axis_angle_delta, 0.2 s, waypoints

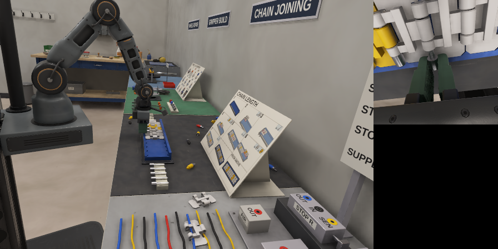R 415 -29 41, 0 0 -100, -35 -94 0, 10. Base. Camera 7 -1018 456, 52 79 -33, 85 -52 8

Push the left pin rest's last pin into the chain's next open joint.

position: 1.4 -0.5 0.0; rotation: -0.42 -0.89 0.17 0.7; gripper: 0.0
base: 0.0 0.0 0.0
